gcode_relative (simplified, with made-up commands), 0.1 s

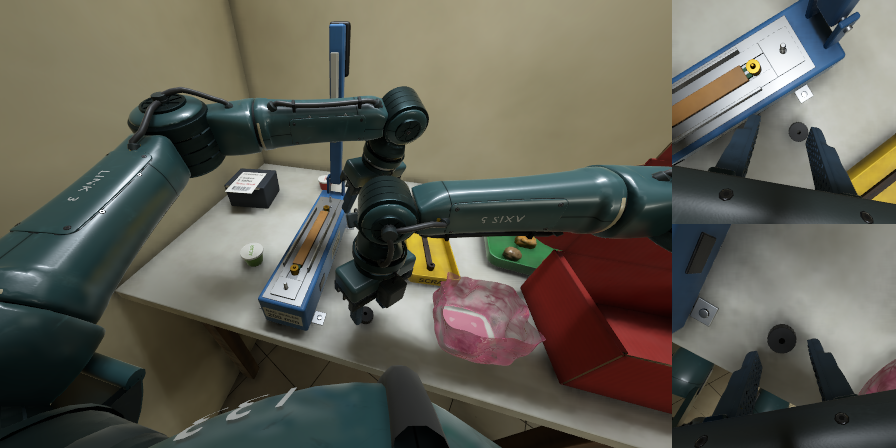R 321 16 45, 0 -1 -100, 73 -69 0, 46. L 518 76 118, 21 29 -93, 71 -70 -6, 46. Base. Head 14 40. Camera 112 21 403, 74 19 -65, 25 -97 0

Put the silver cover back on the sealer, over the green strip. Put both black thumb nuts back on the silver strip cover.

T2 G91 G1 X3.1 Y-4.6 Z-13.0 A0.8 B-1.5 C3.3 S45.7
